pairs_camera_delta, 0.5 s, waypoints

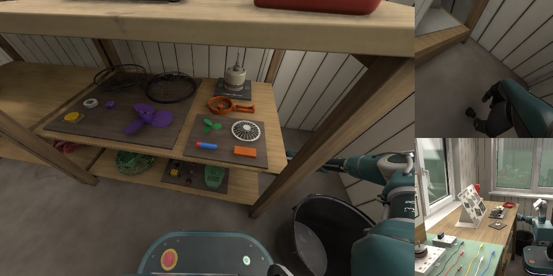R 457 145 828, 1 63 78, 22 -76 61, 22, tips 15 21 124, 15 73 125, 7 44 74, -10 41 66, -22 39 59. Base. Camera 779, 0 -65 -76

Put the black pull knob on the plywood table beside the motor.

position x=-12 y=+23 z=+22 rotation rx=-0.1 ry=-0.6 rz=-0.6 grip=+1 thumb thumb_x=+0 thumb_y=-1 thumb_z=+0 index index_x=+0 index_y=+0 index_z=+0 middle middle_x=+0 middle_y=+0 middle_z=+0 ring ring_x=+0 ring_y=+0 ring_z=+0 little little_x=+0 little_y=+0 little_z=+0 | base forward=+0 left=+0 turn_left=+0.0
